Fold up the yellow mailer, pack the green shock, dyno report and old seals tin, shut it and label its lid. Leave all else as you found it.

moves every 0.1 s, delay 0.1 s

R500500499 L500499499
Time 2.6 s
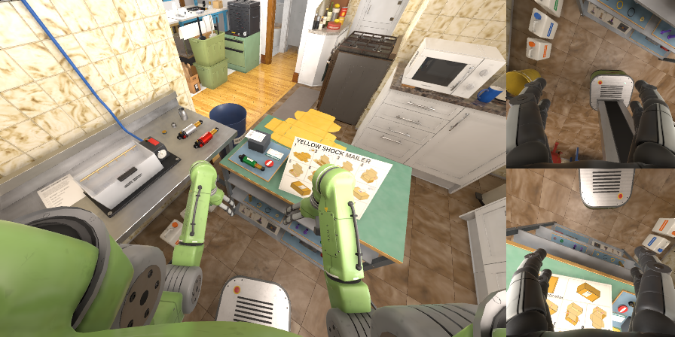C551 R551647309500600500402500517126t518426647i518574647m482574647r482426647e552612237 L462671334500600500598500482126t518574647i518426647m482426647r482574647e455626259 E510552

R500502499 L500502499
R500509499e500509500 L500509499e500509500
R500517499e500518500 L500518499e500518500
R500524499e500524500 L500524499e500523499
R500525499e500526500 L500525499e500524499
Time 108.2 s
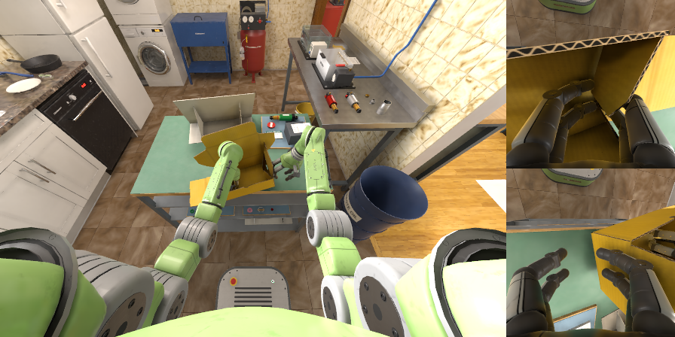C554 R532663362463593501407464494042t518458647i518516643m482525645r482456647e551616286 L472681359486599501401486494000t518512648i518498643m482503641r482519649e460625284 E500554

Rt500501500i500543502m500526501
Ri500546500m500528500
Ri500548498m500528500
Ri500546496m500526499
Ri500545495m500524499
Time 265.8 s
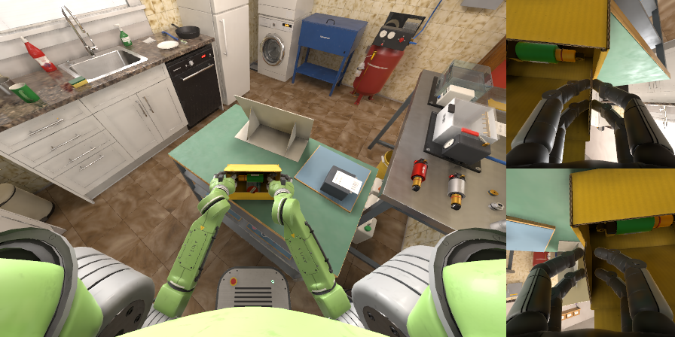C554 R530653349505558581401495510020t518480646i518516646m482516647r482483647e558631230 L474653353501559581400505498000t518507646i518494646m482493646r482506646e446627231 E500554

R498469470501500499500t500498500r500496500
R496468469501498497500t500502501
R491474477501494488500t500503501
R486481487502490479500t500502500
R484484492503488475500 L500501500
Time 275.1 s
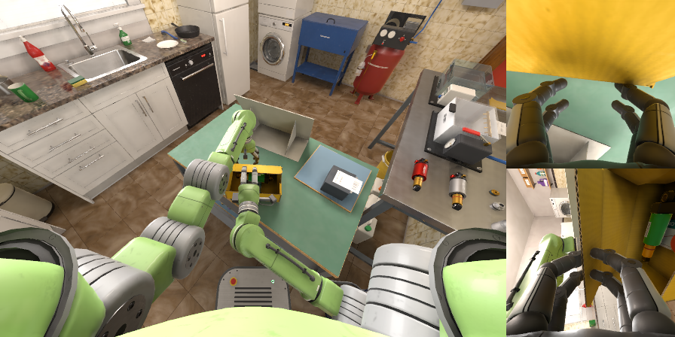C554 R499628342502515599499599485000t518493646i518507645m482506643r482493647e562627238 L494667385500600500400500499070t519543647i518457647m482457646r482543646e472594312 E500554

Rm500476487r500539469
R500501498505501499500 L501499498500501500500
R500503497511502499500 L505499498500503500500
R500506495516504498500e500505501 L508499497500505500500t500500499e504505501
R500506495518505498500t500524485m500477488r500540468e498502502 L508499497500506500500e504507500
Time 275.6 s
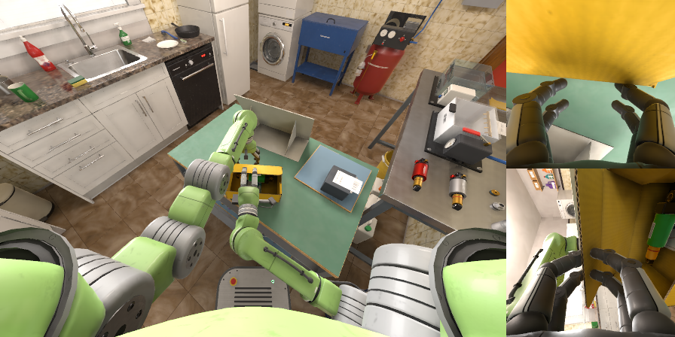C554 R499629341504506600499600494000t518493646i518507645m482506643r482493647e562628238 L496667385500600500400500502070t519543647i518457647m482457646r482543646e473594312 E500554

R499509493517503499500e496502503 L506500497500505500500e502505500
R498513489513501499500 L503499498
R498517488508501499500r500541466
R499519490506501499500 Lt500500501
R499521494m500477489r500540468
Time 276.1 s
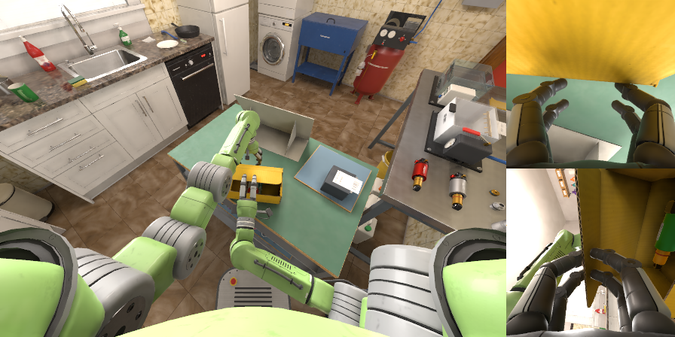C554 R499635337508485599501599515000t518493645i518506644m482506643r482493647e561630240 L498667385500600500400500508070t518543646i518457647m482457646r482543646e474596311 E500554

R500523499
R501524504498500500500
R502524508495500500500
R502519509495500500500t500522487m500475486r500537470
R501511506496501500500t500521488i500466475m500472484
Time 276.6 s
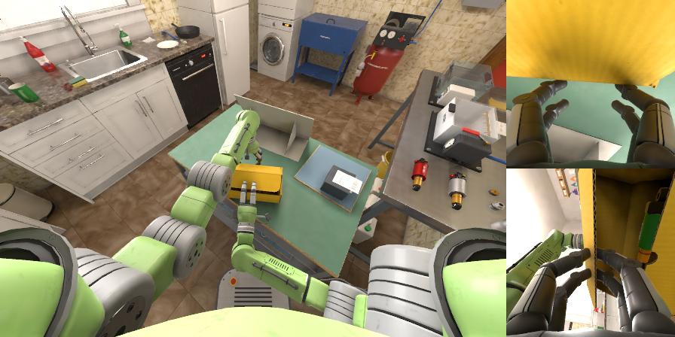C554 R499645337507485599501599515000t518495644i518507645m482509646r482495645e559633241 L497667385500600500400500508070t518544647i518457647m482457646r482543646e474596312 E500554

Rt500520489i500464474m500470482
Re502509498
Re502510499 Lt501499499e500499500
hold
hold
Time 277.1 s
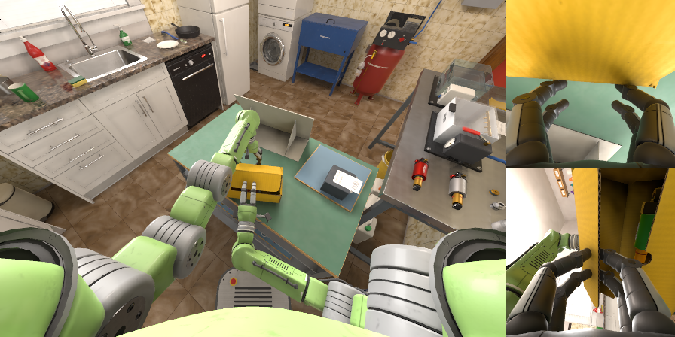C554 R499645338507486599501599514000t518495644i518508646m482509646r482495645e559634241 L498666385500600500400500508070t518544646i518457647m482457646r482543646e474595312 E500554

Lt501498500
R500503503497500500500t500510495i500479488m500483492r500521488
R499504503495500500500t500499500i500499500m500499500r500501500
R498504503494501500500i500501500m500501500r500499500
R498503503494501500500t500499500i500501500m500501500r500499500
R497502502493500500500t500499500i500501499m500501499r500499500
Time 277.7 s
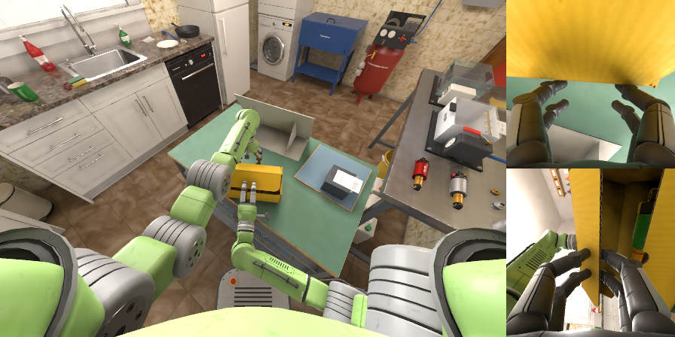C554 R498646338508489599501599511001t518493644i518510647m482511647r482493645e559634241 L497666385500600500400500508070t518543646i518457647m482457646r482543646e473595312 E500554

R497502501493500501500t500498500i500502499m500502499r500498500
R498502501492500501500t500490501i500509499m500508499r500489500 Lt501498501
R499502500490500500500t500481502i500515500m500514500r500481500
R499502500488500500500t500477502i500515501m500514501r500478500
R500502500488500501500t500481501m500509501r500482500
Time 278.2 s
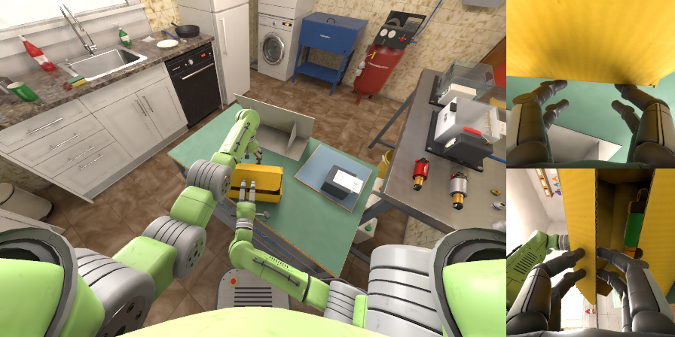C554 R498647338508502600500600498021t519481645i518518646m482519646r482481646e560633241 L497666385500600500400500508070t519543647i518457647m482457646r482543646e474595312 E500554

R500502500488500501500t500489499r500489499
R500502499487500501500t500497499i500498499m500497499r500497499
R500502499486500501500t500509499i500490498m500490498r500511499
R500502499485499501500t500512500r500514500 Lt501499499
R500503498484499501500
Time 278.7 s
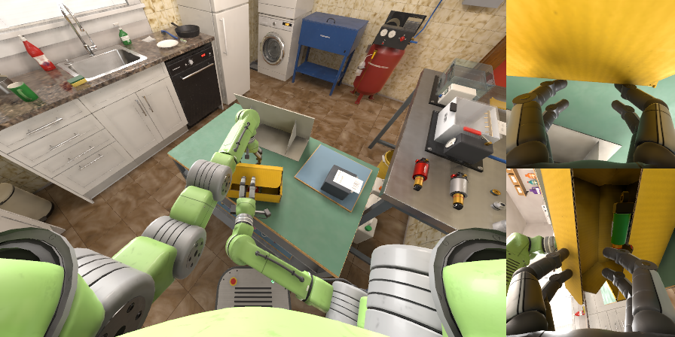C554 R498649338508523597498597477045t519463646i518524646m482524646r482464645e560630240 L498666385500600500400500508070t519543647i518457647m482457646r482543646e474595312 E500554

R500503498484500501500
R500503499483500501500t500506499i500500499m500500499r500509499
R500504501481500501500t500506499i500499499m500499499r500510498 Lt500499500
R500507502481500501500t500507499i500498499m500498499r500510498
R500510503482500502500t500497502i500510503m500510503r500494502
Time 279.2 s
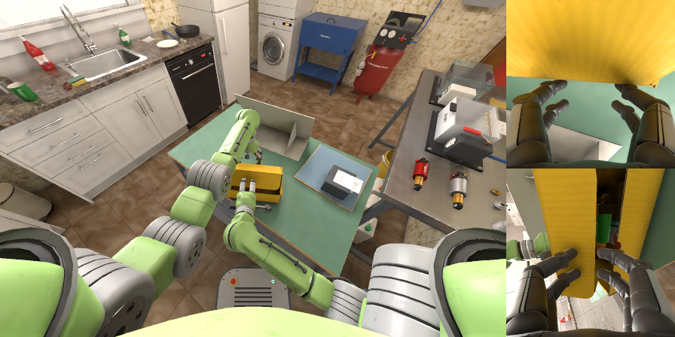C554 R498650338507549587496587451027t519475645i518518644m482518644r482478645e557626241 L498666385500600500400500508070t519543646i518457647m482457646r482543646e474595312 E500554

R500510502487499502500t500494503i500511503m500511503
R500505501493499501500t500492503m500509502
Rt499494502
Rt499495501
hold
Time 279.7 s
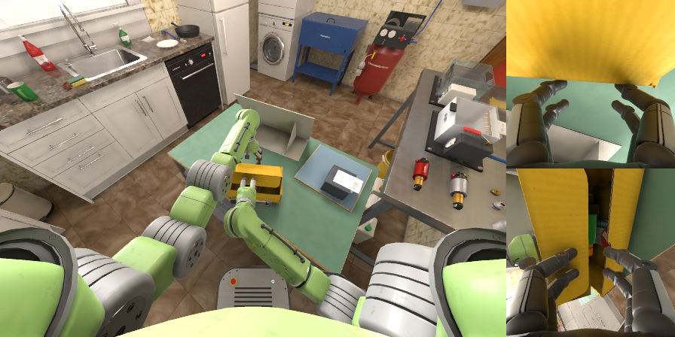C554 R498654338506564577495577437039t519473647i518528647m482527647r482473647e554625243 L498666385500600500400500508070t518543646i518457647m482457646r482543646e474595312 E500554

Rt500496501
hold
R499501500499500500500 L501498498500500500500
R500501500499503500500 L506492497500503500500
R500501500500504500500t500498500 L509486496500504500500
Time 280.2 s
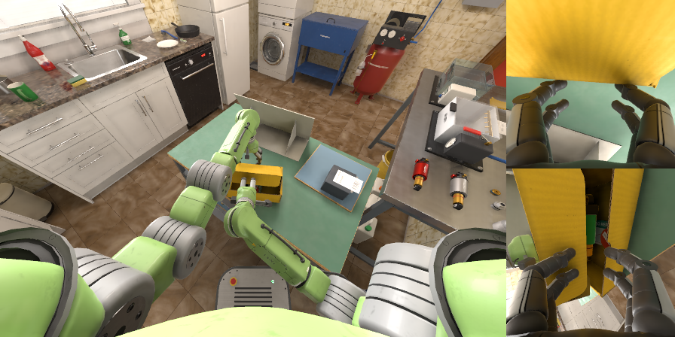C554 R498654338507564577495577436041t518471647i518528647m482528647r482473647e554625243 L498666385500600500400500508070t518543646i518457647m482457646r482543646e474595312 E500554

R500500500500503501500t500499500 L506486496500503500500
L501489495
Rt500501500 L499490491t500499501
L498491488
L498491486
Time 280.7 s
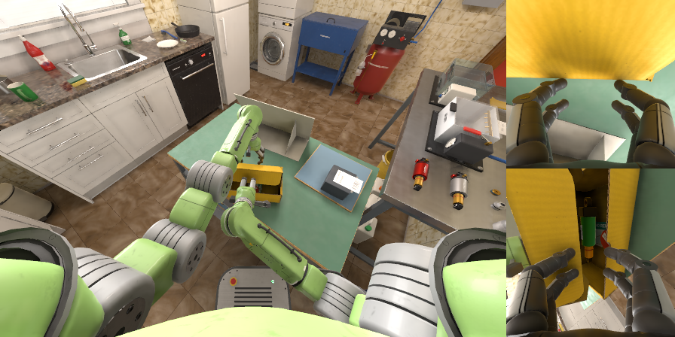C554 R498654338510564577491577437041t518471647i518528647m482528647r482473647e552625244 L500660383500600501401500513069t519542647i518457647m482457646r482543646e474593309 E500554

L498492485t500501499
L498494485
L498496486
L498498491t500501500
L499501495
